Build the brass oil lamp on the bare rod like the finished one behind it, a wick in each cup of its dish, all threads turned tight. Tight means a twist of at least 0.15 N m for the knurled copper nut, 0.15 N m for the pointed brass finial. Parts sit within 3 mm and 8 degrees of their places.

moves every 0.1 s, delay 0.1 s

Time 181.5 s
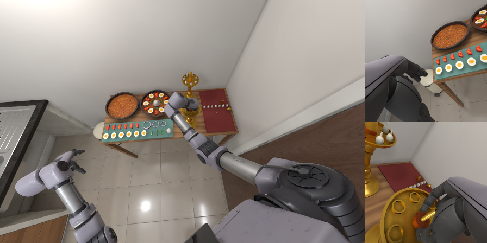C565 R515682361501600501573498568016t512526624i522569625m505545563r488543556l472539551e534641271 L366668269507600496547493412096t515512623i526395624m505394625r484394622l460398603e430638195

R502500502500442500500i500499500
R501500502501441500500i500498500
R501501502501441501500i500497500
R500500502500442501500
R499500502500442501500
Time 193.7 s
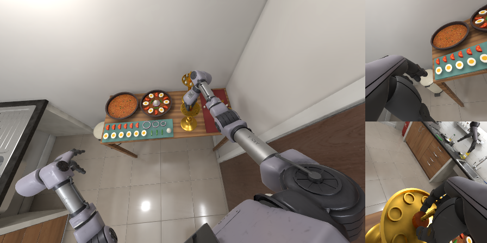C565 R514682362499600498418498443012t513528624i522566625m505544567r489540559l473538554e553624304 L366668269507600496547493412096t515512623i526395624m505394625r484394622l460398603e430638195

R501500501500532501500t506526491i498476490m500500497r500501498l500501498
R501499501501532501500t506529489i498473488m500500497r500501498l500501498
R501499501501531500500t507530489i498472488m500501498
R500499501500525501500r500501499l500501499
R500499501500517501500m500501499r500502499
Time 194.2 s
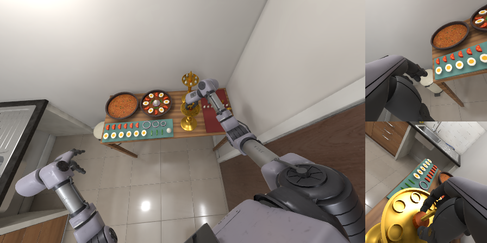C565 R514682363498600500400498492011t511529624i522565625m505544563r488542556l472540551e566634294 L366668269507600496547493412096t515512623i526395624m505394625r484394622l460398603e430638195

R500499501500512500500
R500500501500510500500
R500500501500510500500
R500499501501510500500t509530488
R500500501501516500500
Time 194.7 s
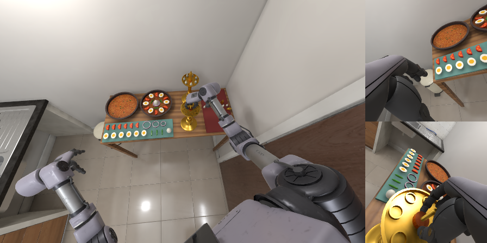C565 R514682363498600500401498515011t511529624i522565625m505545563r488543555l472540551e570638288 L366668269507600496547493412096t515512623i526395624m505394625r484394622l460398603e430638195

R501500501500524500500
R501500500500530500500
R501500500500531500500
R501500500500531500500
R501500500500532500500
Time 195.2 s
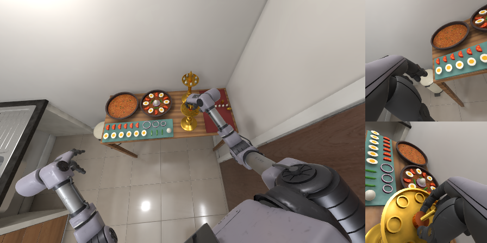C565 R515682362498600501423498564011t512529624i522565625m505545563r488543555l472540551e569644276 L366668269507600496547493412096t515512623i526395624m505394625r484394622l460398603e430638195

R501500500500531499500
R501500500500531499500
R501500500501531499500
R501500500501531499500
R501499500500526499500
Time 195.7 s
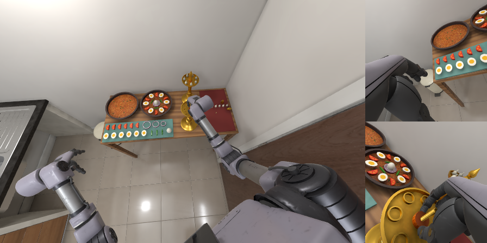C565 R515682362499600502470498596011t511529623i522565625m505545563r488543555l472540551e558648266 L366668269506600496547493412096t515512623i526395624m505394625r484394622l460398603e430638195

R500500500500499500500t511529488i498472487
R501500501
hold
hold
hold
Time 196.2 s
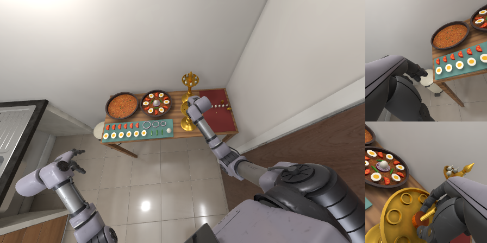C565 R515682362499600502469498595011t513529624i522565625m505545563r488543555l472540551e558648266 L366668269507600496547493412096t515512623i526395624m505394625r484394622l460398603e430638195

R500500499500503500500
R500500499500507499500
R500500499500509499500
R500500499500509500500
R501500499500509500500
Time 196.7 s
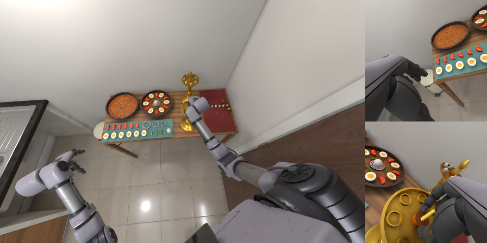C565 R515682362499600502479498598011t511530623i522565625m505545563r488543555l472540551e556648265 L366668269506600496547493412096t515512623i526395624m505394625r484394622l460398603e430638195

R501500499500509500500
R500500500500499500500t512529489i498471487
hold
hold
hold
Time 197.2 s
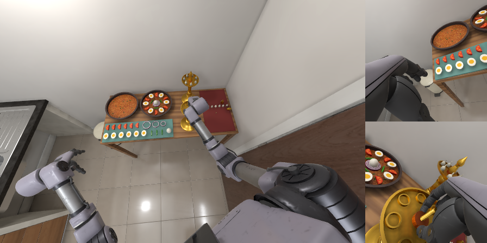C565 R515682362499600503482497598011t513529624i522565625m505545563r488543555l472540551e555648264 L366668269507600496547493412096t515512623i526395624m505394625r484394622l460398603e430638195

hold
R500500499500503500500
R500500499500506500500
R500500499500507500500
R500500499500506500500
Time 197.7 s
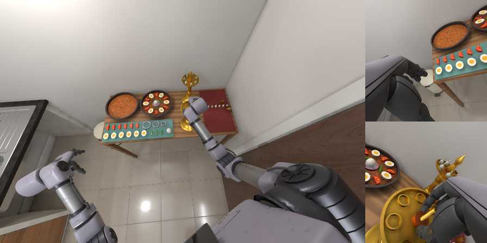C565 R515682362499600503487497599011t513529624i522565625m505545563r488543555l472540551e554648264 L366668269507600496547493412096t515512623i526395624m505394625r484394622l460398603e430638195

hold
hold
R500500500500500500500t508522492i498477491
R500500500500499500500t503508498i499492498
Rt500499500i500501500
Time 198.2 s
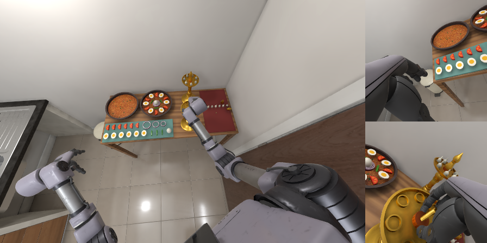C565 R515682362499600503490497599011t513529624i522565625m505545563r488543555l472540551e553648264 L366668269507600496547493412096t515512623i526395624m505394625r484394622l460398603e430638195

hold
Rt501499500i500501500
R501499500500500500500
R507491502t501497500i500502500
R515483505500501500500t501491500i500507500m500499503r500499503l500499502
R524482507500505500500t501489500i501511500m500499506r500499505l500498505
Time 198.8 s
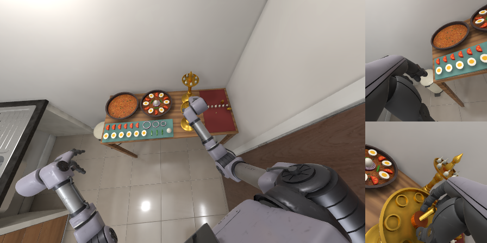C565 R516680362499600503489497599015t513527624i522568625m505545563r488543555l472540551e554648265 L366668269507600496547493412096t515512623i526395624m505394625r484394622l460398603e430638195

R533485507500510500500t501488500i501512500r500499505l501498506
R544495507499517500500t501493500i500507500m500500506r500499505l500499505
R554504507499522500500i500502500m500500506r500499505l500499504
R558514507500524499500r500499504
R556522506500523499500m500500503r500499503
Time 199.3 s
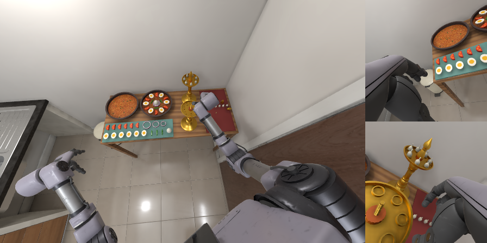C565 R537675366499600502513498599034t514513624i524581625m505544571r488542563l473538558e569647269 L366668269507600496547493412096t515512623i526395624m505394625r484394622l460398603e430638195

R555529506500521500500r500499502
R555533506500520500500
R551534505500518499500
R549535506500515499500
R544531506501512500500
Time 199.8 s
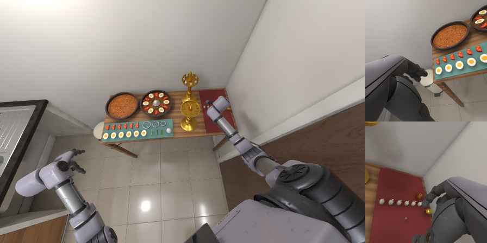C565 R566691369501600502550498586034t514513624i524580625m505544574r489540566l473537559e585643271 L366668269507600496547493412096t515512623i526395624m505394625r484394622l460398603e430638195

R538525505501509500500
R525517503500506500500
R514510502
R506504501500501499500
hold
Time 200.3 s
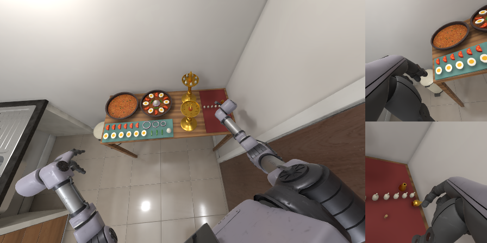C565 R584703372500600502563498578034t514513624i524580625m505544574r489540566l473537559e590641273 L366668269507600496547493412096t515512623i526395624m505394625r484394622l460398603e430638195

R499500500
hold
hold
hold
B503498500
B513493500
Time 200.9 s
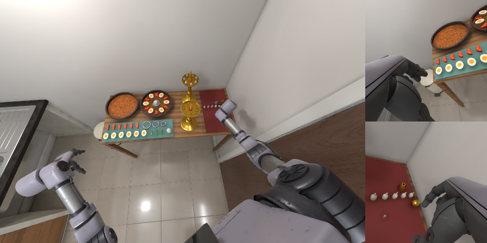C565 R584703372501600502563498578034t514513624i524580625m505544574r489540566l473537559e590641273 L366668269507600496547493412096t515512623i526395624m505394625r484394622l460398603e430638195

B527486500
B539479501
B547474501
B549473501
B547474500
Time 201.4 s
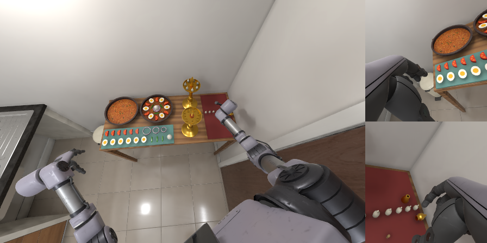C565 R582706375501600502563498577034t514513624i524580625m505544574r489540566l473537559e588644276 L364671273506600496547494412096t515512623i526395624m505394625r484394622l460398603e427641199

B541477500
B530483500
B518490501
hold
hold
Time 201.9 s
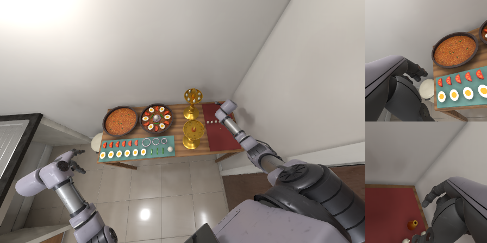C565 R584705374501600502563498577034t514513624i524580625m505544574r489540566l473537559e589643275 L365670272507600496547493412096t515512623i526395624m505394625r484394622l460398603e429640198

hold
hold
hold
hold
hold
R500504500e500504500 L500504500e500504500
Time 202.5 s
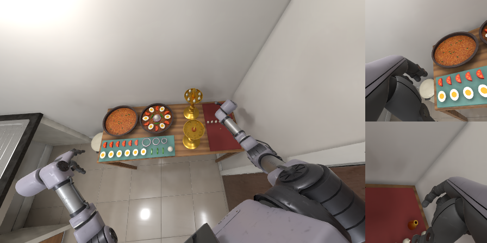C565 R584705373501600502563498577034t514513624i524580625m505544574r489540566l473537559e589643274 L366670271507600496547493412096t515512623i526395624m505394625r484394622l460398603e429640197

R500511500e500511500 L500511500e500511500
R500519500e499518500 L500519500e500518500
R500525500e498522500 L500525500e501522500
R500525500e498522500 L500525500e501522500
R500523500e499521500 L500523500e501521500
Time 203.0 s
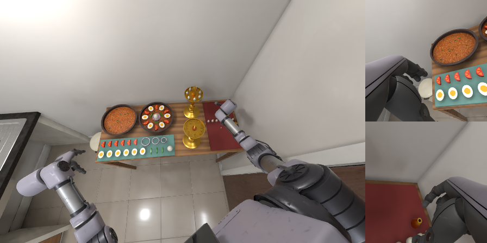C565 R586706373501600502563498577034t514513624i524580625m505544574r489540566l473537559e590643274 L367671272506600496547493412096t515512623i526395624m505394625r484394622l460398603e430640198

R500520500e500520500 L500520500e500521500
R500520500e500521500 L500520500e500521500
R500518499e502521499 L500518500e499521500
R500510499e503516499 L500510500e499516500
hold
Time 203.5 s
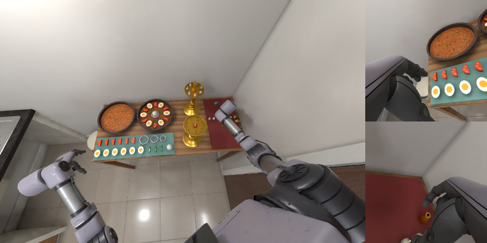C565 R585707371501600502562498578034t514513624i524580625m505544574r489540566l473537559e591645273 L367672268507600496548493412096t515512623i526395624m505394625r484394622l460398603e432642194

hold
L500500500
R500501500
hold
R507503501500501500500
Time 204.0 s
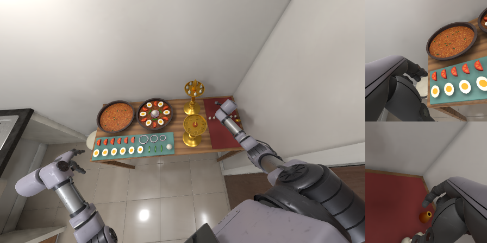C566 R584704369501600502563498578034t514513624i524580625m505544574r489540566l473537559e590642271 L366669267507600496547493412096t515512623i526395624m505394625r484394622l460398603e429639193

R520508502500504500500
R535513504500508500500
R545518505500512500500
R543517504500512500500
R528511502500507500500
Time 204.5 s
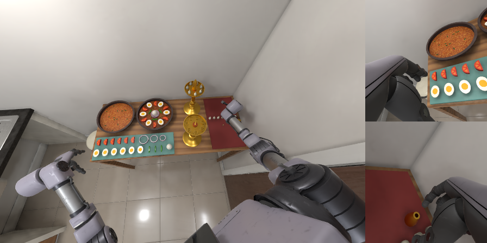C566 R600710371501600501573498568034t514513624i524580625m505544574r489540566l473537559e592639274 L366669267507600496547493412096t515512623i526395624m505394625r484394622l460398603e429639193

R514505501
R505502501
hold
hold
hold
R500500499
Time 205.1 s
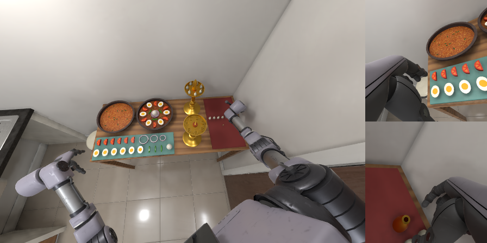C566 R606712372501600501576498565034t514513624i524580625m505544574r489540566l473537559e592638277 L366669267507600496547493412096t515512623i526395624m505394625r484394622l460398603e429639193

R497504502500501500500t501504500i500497500
R492511506t501505500i500495500
R489516509
R491518507t500504500i500495500
R495517504t500503500i500495500
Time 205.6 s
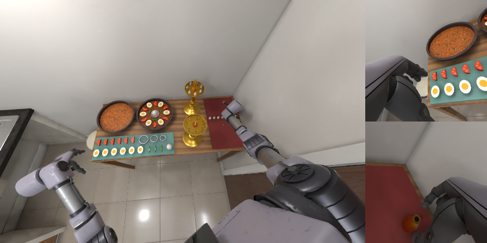C566 R602718375501600501576498565027t515518624i523575625m505544574r489540566l473537559e583638282 L366669267506600496547493412096t515512623i526395624m505394625r484394622l460398603e429639193

R497515502i500495500
R499509501t500503500i500495500
R500504500t500503500i500496500
Rt500503500i500496500
Rt500503500i500495500
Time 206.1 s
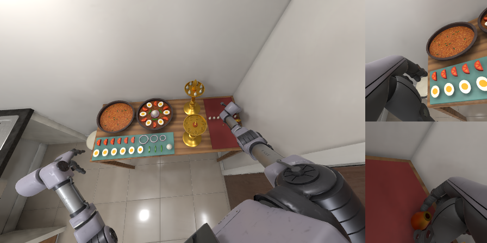C566 R601723375501600501576498565020t515521624i522569625m505544574r489540566l473537559e578637286 L366669267507600496547493412096t515512623i526395624m505394625r484394622l460398603e429639193

Rt500503500
Rt500503500i500498500
Rt500503500i500501500
Ri500495499
Rt501511498i499486496m500500498r500500498l500501498
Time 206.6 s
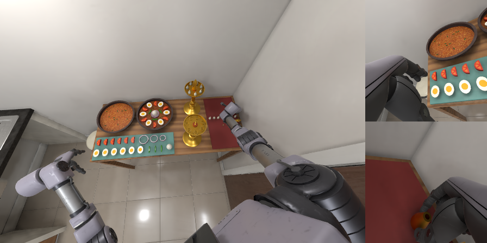C566 R601723375501600501576498565015t515524624i522566626m505544574r489540566l473537559e578637286 L366669267507600496547493412096t515512623i526395624m505394625r484394622l460398603e429639193

Rt501519495i498479493m500500497r500500497l500500497
Rt502522494i498479492m500500497
R500501499t503523493i498479492m500500497r500500497l500500498
Rt504523493m500500497r500500497l500500498
Rt505523493m500500497l500500498
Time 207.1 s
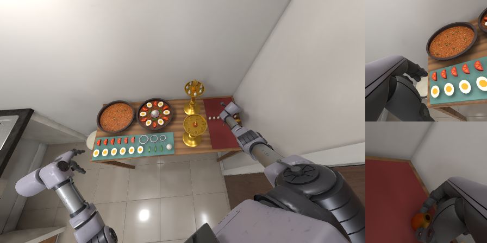C566 R601723375501600501576498565012t513526624i522562625m505544570r489540562l473538556e578637286 L366669267507600496547493412096t515512623i526395624m505394625r484394622l460398603e429639193

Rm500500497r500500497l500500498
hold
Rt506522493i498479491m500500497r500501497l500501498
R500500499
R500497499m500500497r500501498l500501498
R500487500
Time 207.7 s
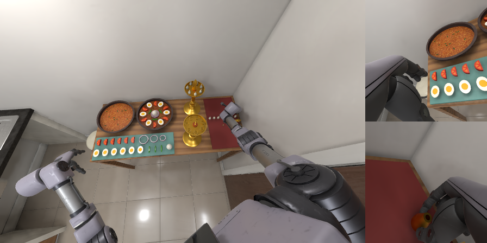C566 R601723375501600501576498565012t513526624i522562625m505544565r488541558l473538553e579637285 L366669267507600496547493412096t515512623i526395624m505394625r484394622l460398603e429639193

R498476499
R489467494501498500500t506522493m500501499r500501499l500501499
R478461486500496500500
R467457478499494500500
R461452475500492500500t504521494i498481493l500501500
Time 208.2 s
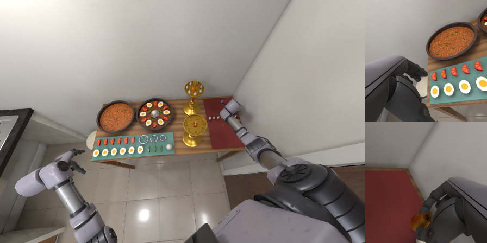C566 R597709372502600502574497567007t515529623i522559624m505545563r488542556l472539551e590639275 L366669267507600496547493412096t515512623i526395624m505394625r484394622l460398603e429639193

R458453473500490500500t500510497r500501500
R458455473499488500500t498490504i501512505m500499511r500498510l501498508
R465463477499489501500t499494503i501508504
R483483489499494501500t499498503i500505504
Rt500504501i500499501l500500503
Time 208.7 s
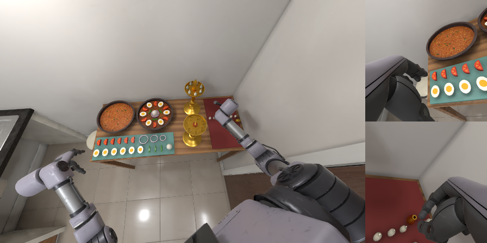C566 R575684357501600503560497580002t515534624i521557625m505543572r489540565l473538558e597641263 L366669267507600496547493412096t515512623i526395624m505394625r484394622l460398603e429639193

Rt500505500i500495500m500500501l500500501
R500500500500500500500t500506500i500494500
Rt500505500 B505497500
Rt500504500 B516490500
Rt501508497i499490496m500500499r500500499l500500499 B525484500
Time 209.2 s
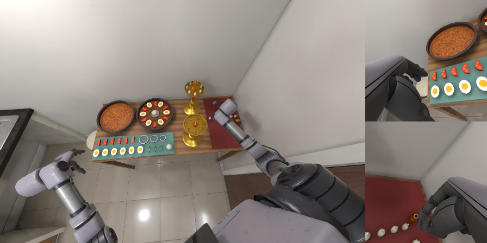C566 R575685357501600502560498580000t515540625i521552626m505543574r489540566l473538560e597641263 L366669267507600496547493412096t515512623i526395624m505394625r484394622l460398603e429639194

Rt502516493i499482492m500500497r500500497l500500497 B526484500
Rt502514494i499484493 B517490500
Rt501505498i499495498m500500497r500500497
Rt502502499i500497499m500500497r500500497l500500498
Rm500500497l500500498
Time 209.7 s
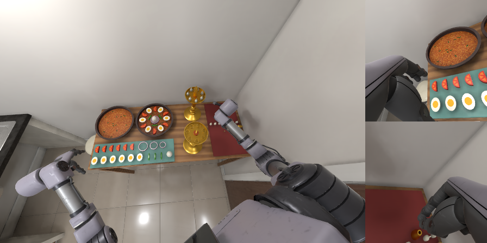C564 R574686360501600502559498580000t513542624i521549625m505544571r489541563l473538557e596643265 L365670270506600496547493412096t515512623i526395624m505394625r484394622l460398603e428640196

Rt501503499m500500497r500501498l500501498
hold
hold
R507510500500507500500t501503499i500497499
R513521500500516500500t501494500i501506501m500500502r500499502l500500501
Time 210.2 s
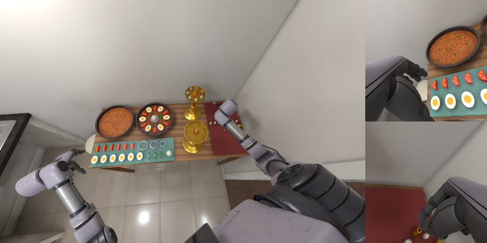C565 R576686359501600502560497580000t514541624i521550625m505544567r488541560l473539554e598643264 L367671269507600496547493412096t515512623i526395624m505394625r484394622l460398603e430641195

R517528500500527500500t500480501i502524503m500500505r500499504l500499504
R519530500500534500500t500471501i502527501m500500506r500499505l500499505
R519530500500538500500t500477500i502523499m500500505r500499504
R519529500500538499500i501512498
R519530500500536499500
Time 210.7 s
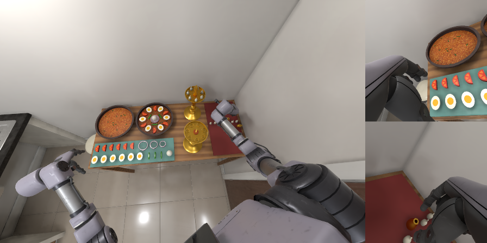C565 R585700359501600501591498541028t514516625i523575627m505543573r489540565l473538559e588645270 L367671269506600496547493412096t515512623i526395624m505394625r484394622l460398603e430641195

R519529500500532500500
R515522500500522500500t501500500
R509514500500512499500
R504507499
R501502500
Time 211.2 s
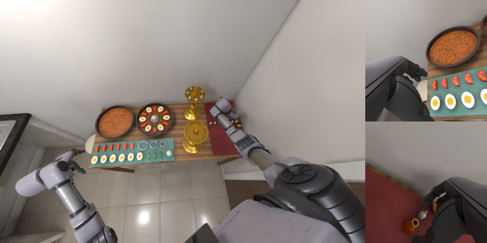C565 R593714359502600500600498492035t515512624i523580626m505543574r489540566l473538559e576642282 L367671269506600496547493412096t515512623i526395624m505394625r484394622l460398603e430641195

hold
hold
hold
hold
R500508499t500504500i500496499
R500515499t500505500i500495499
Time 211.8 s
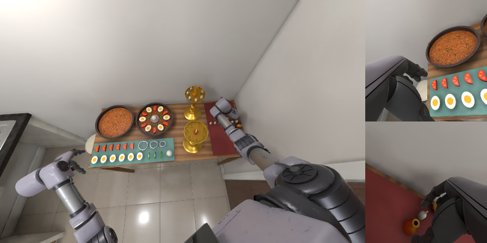C565 R594714359503600500600497493034t515512624i523580626m505543574r489540566l473538559e576642283 L367671269507600496547493412096t515512623i526395624m505394625r484394622l460398603e430641195

R500518499t500505500i500495500
R500517501t500504500i500496500
R500515500t500504500i500496500
R500512500i500496500
R500507500t500504500i500496500
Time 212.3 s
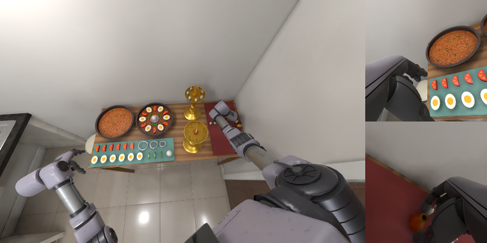C565 R594723359503600500600497493025t515518624i523574625m505543574r489540566l473538559e571641286 L367671269506600496547493412096t515512623i526395624m505394625r484394622l460398603e430641195

Rt500504500i500496500
Rt500504500i500496500
Rt500504500i500496500
Rt500504500i500496500
Rt500504500i500501500
